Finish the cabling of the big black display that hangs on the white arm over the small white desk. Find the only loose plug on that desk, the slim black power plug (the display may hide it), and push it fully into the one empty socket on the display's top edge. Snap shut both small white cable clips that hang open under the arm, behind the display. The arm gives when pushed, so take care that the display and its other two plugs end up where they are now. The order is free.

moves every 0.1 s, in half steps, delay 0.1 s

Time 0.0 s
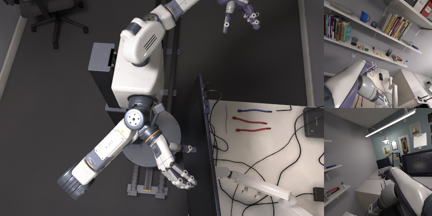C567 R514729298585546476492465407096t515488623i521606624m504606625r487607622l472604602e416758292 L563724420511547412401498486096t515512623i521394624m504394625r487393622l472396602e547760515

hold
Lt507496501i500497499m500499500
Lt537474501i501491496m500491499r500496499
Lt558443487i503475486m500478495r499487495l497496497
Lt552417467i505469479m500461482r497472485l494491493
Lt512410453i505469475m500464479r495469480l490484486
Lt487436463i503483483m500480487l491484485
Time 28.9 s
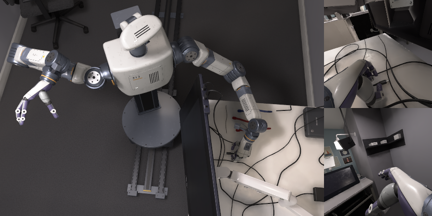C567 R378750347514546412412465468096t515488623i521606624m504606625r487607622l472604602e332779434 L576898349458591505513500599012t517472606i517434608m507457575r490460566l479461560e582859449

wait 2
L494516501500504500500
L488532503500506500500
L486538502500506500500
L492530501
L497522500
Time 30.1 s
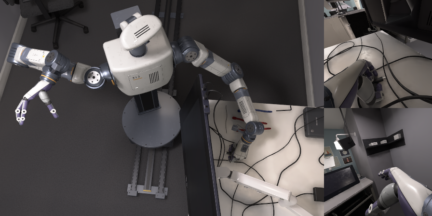C567 R378750348514546412412465468096t515488623i521606624m504606625r487607622l472604602e332779434 L574907349458591506516500599012t517472606i518434608m507457575r490460566l479461560e579862448

hold
Li500505500
Li500505500
Li501505500
Lt500499500i501505500
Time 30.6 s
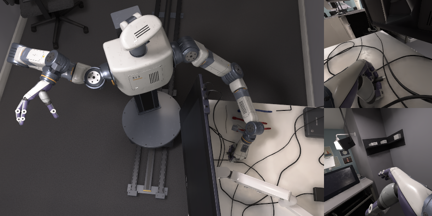C567 R378750348514546412412465468096t515488623i521606624m504606625r487607622l472604602e332779434 L574907349458591506516500599005t517468606i518439608m507457575r490460566l479461560e579862448

L500502500t500498500i501505500
Lt500502500i500503500
Lt501494497i501507496m500500498r500500499l500499499
Lt501486493i502513492m500500497r500500497l500500497
Lt502483492i503514491m500500497
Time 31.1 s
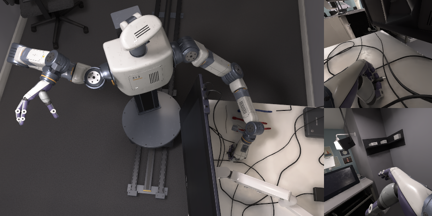C567 R378750347514546412412465468096t515488623i521606624m504606625r487607622l472604602e332779434 L574907349458591507516500599002t518467606i519444607m507457574r490460566l479461559e580862448

Lt501489495i501510494m500500497r500500497l501500497
Lt501488494i500511493m500500497r500500497l501499497
Lt501492497i501508496m500500497r500500497
Lm500500497r500500497l500500498
Lt501491496i502509496m500500497r500500497l500500498
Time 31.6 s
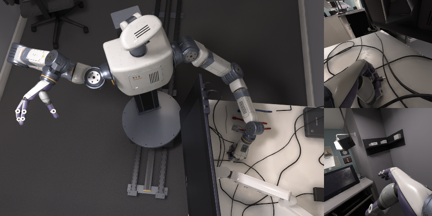C567 R378750348514546412412465468096t515488623i521606624m504606625r487607622l472604602e332779434 L574907349458591507516500599000t517465606i519444608m507456569r490460561l479460555e579862448

Lt501489495i502511494m500500497l500500498
Lt501488494i502512493m500500497r500499497l500499498
Lt502490495i502510494m500500497
Lt502488494i502512493m500499498l500499499
Lt501490495i499510494m500499498r499499499l500499499
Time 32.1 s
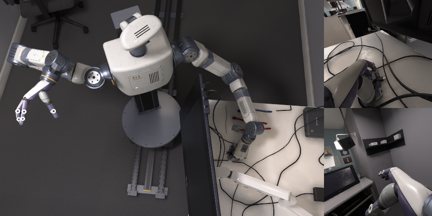C567 R378750348514546412412465468096t515488623i521606624m504606625r487607622l472604602e332779434 L574907349458591507516500599000t517465606i522444608m507456564r490459557l479459552e580862448

Lt502488494i500512493
Lt502486493i501513492m500499499r499499499l500499499
Lt502488493i503512493r500499499
Lt502486492i503513492
Lt502488494i502512493r500499499
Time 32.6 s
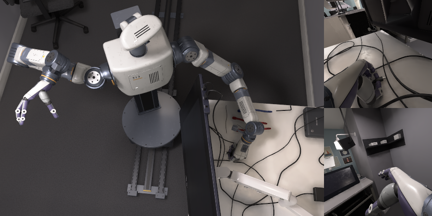C567 R378750348514546412412465468096t515488623i521606624m504606625r487607622l472604602e332779434 L574907349458591507516500599001t517465606i519444608m507455562r490458556l478458551e580862448

Lt501490495i502510494
Lt501492496i501508495
Lt501491496i500509495
Lt502489494i502511494
Lt502492496i502508496
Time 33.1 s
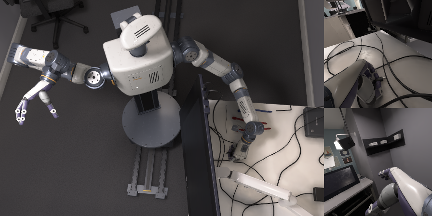C567 R378750347514546412412465468096t515488623i521606624m504606625r487607622l472604602e332779434 L574907349458591507516500599001t517465606i519444608m507455562r490457555l478458550e580862448

Lt501492496
hold
hold
hold
hold
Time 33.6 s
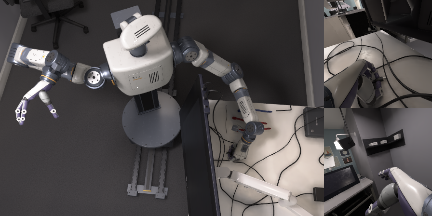C567 R378750347514546412412465468096t515488623i521606624m504606625r487607622l472604602e332779434 L574907349458591507516500599001t518466606i520444608m507455562r490457555l478458550e579862448

hold
Lt501494497i500506496
Lt500498499i500502499
Lt500501500i500499500
Lt500504500i500497500
Lt500506500i500495500
Li500496500
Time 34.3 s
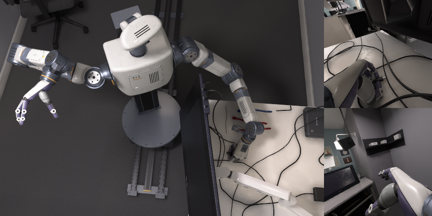C567 R378750348514546412412465468096t515488623i521606624m504606625r487607622l472604602e332779434 L574907349458591507516500599004t518467606i520442608m507455562r490457555l478458550e579862448

hold
hold
hold
L500502500
L500504500t500496501i499505500m499502512r500503511l501503509
hold
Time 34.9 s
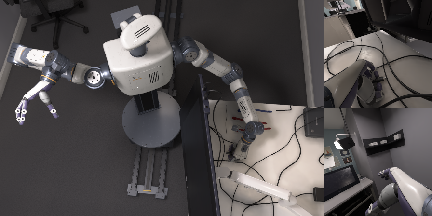C567 R378750347514546412412465468096t515488623i521606624m504606625r487607622l472604602e332779434 L574907349458591507516500599010t518471606i520438608m507455563r490457555l478458551e579862448

Li499505500
Lt499496500i500505500
Lt499496500i500501500
Lt500494497i501507496m500499499r500499499l500500499
Lt501487493i503513492m500500497r500500497l500500498
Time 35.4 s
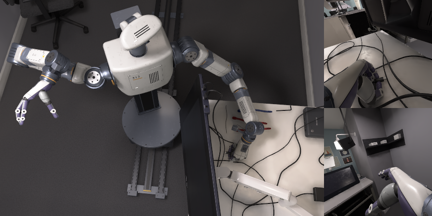C567 R378750348514546412412465468096t515488623i521606624m504606625r487607622l472604602e332779434 L574907349458591506516500599002t518467607i519443608m506457574r490460566l479461559e579862448

Lt502482489i504518488l501500497
Lm500500497r500500497
Lm500500497r500500497l501499497
Lt501482490m500500497
Lm500500497r500500497l500500498
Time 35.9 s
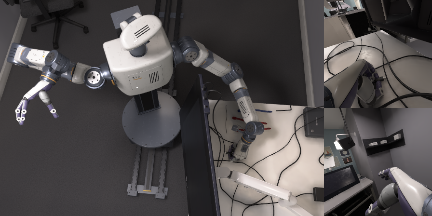C567 R378750348514546412412465468096t515488623i521606624m504606625r487607622l472604602e332779434 L574907349458591507516500599000t519466606i519445607m506457569r490460562l479460556e579862448

Lm500500497r500499497l500500498
hold
Li504517489m500500497r500499497l500499498
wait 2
Lm500499498r500499499l500499499
hold
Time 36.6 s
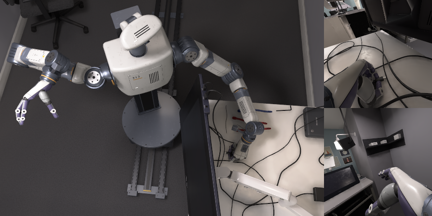C567 R378750348514546412412465468096t515488623i521606624m504606625r487607622l472604602e332779434 L574907349458591507516500599000t519466606i519445607m506456563r490459557l478459552e579862448

hold
Lm500499500r499499499l500499499
hold
L500500500
L503480500501500498500
L507454498
L507420498502498494500t501486492i503514492m500500499r500499499
L506400499502496491500t500491495i502510495
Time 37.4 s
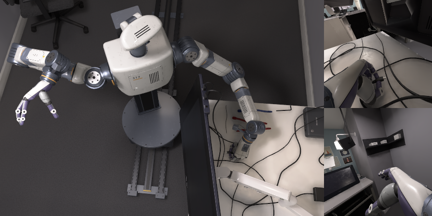C567 R378750347514546412412465468096t515488623i521606624m504606625r487607622l472604602e332779434 L574901349459591507516499599001t518466606i519445608m506455563r489458556l478458551e581860448

L502382501502496488500t500492496i501508496
L500370500503494487500t501490494i502510494
L497366500504494488500t501488493i503512493
L497362500506494487500t501486492i503513492
L496364502506494487500t501484491i503515491
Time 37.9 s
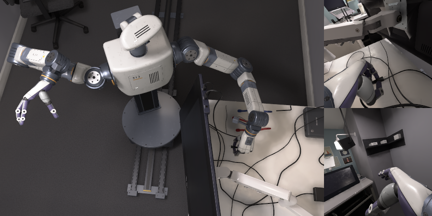C567 R378750347513546412412465468096t515488623i521606624m504606625r487607622l472604602e332779434 L575872349469595507511496599001t518466606i519445608m506455562r490457555l478458550e589850448

L498364503504494485500t502483489i504516489
L497364500503494487500t502482489i504517489
L497366500503494487500
L496366502504494485500
L493368502506492482500
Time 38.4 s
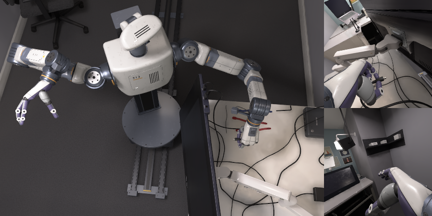C567 R378750347513546412412465468096t515488623i521606624m504606625r487607622l472604602e332779434 L575838350480598509505492600001t518466606i519445608m506455562r490457555l478458550e595837438

L489370504507490478500e513410436
L483374505508488473500e514390447
L478378508508486468500e511376457
L473384509509484463500e500372454
Re498502499 L470394509510484462500e489376456
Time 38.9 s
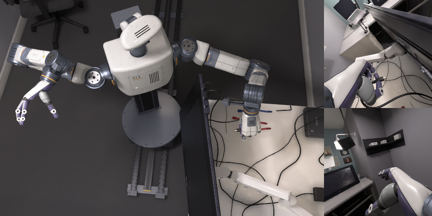C567 R378750347513546412412465468096t515488623i521606624m504606625r487607622l472604602e332779434 L572808351501599514492486599001t518466606i519445608m506455562r490457555l478458550e598814424

L468404508509484463500e484370472
L471410508509486463500e479360491
L474414510509486466500t501486492i503513492e469350506
L474412510509484463500t500491495i502509495e456346514
L468408511508482461500t500492496i502508496e437340519
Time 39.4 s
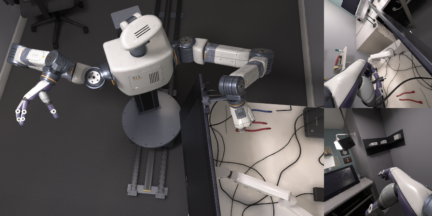C567 R378750347513546412412465468096t515488623i521606624m504606625r487607622l472604602e332779434 L565783354531592525473483595001t518466607i519445608m506455562r490457555l478458550e592774419

L463406511511482457500e417340521
R498500499 L459416516511482457500e403352523
L454438520509480456500i500509495e396374522
L448466527510480455500e393392519
L442490531510480455500e388408513
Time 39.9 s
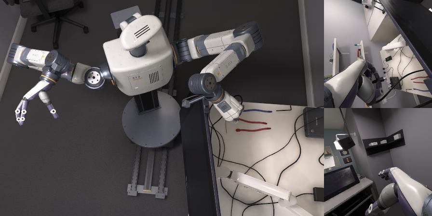C567 R378750347513546412412465468096t515488623i521606624m504606625r487607622l472604602e332779434 L557765358554575538454489588002t518466607i519445608m506455562r490457555l478458550e574745423

L435510533512482456500i502508495e383420509
L434522535510482459500t501490494i502510494m500500501e378434503
L437528534509484463500t501488493i502512493e383450499
L445530530506486469500t502486492i503513492e394466495
L454532525506490479500t502484490i503515490e419480492
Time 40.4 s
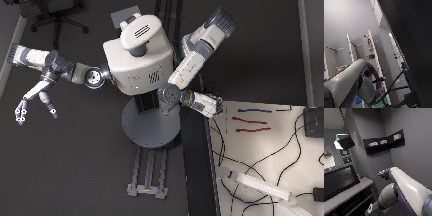C567 R378750347513546412412465468096t515488623i521606624m504606625r487607622l472604602e332779434 L543768367569550552439500580002t518466607i520445608m506455563r490457555l478458550e546726426

L467530519504494488500t502482489i502516488e443488491
L480520512502496494500i504517489e472496493
hold
L497502500t501486492i503513491m500500499
Lt500491495i502509495
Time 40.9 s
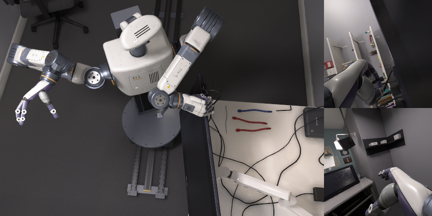C567 R378750347513546412412465468096t515488623i521606624m504606625r487607622l472604602e332779434 L537772370571542557436504577001t519466606i519445608m506455563r490457555l478458550e533723424

Lt500492496i501508496
hold
hold
L500514503
L499526504
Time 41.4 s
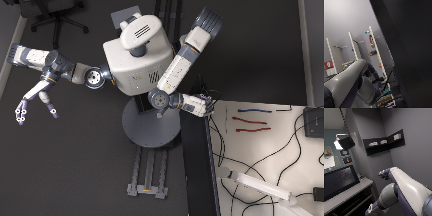C567 R378750347514546412412465468096t515488623i521606624m504606625r487607622l472604602e332779434 L537772370571543557436504577001t518466607i519445608m506455562r490457555l478458550e533724424

L500530503
L499526502
L500520500
L500514500
L500508500
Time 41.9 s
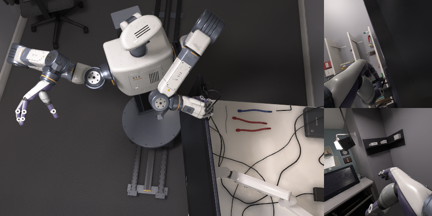C567 R378750347514546412412465468096t515488623i521606624m504606625r487607622l472604602e332779434 L537779371571542557436504577002t518466607i519445608m506455562r490457555l478458550e534724422

L500506500
hold
Lt501490494i502510493m500500501
Lt502488493i503512492
Lt502486492i503514491
